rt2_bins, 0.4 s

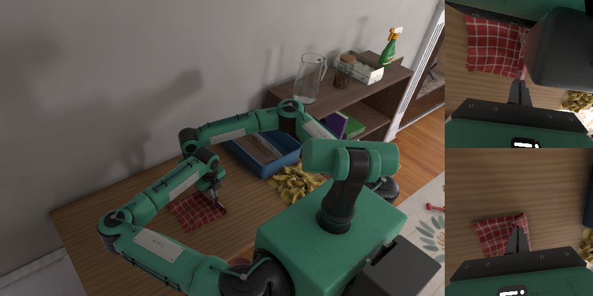R 649 -27 114, 1 -16 -99, 0 -99 16, 2. L 535 -24 114, 0 -19 -98, 0 -98 19, 3. Base. Camera -177 554 1158, 57 -49 -66, -62 -78 4

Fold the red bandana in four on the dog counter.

0 129 160 121 109 128 128 247 129 159 121 106 129 128 246 128 128 128
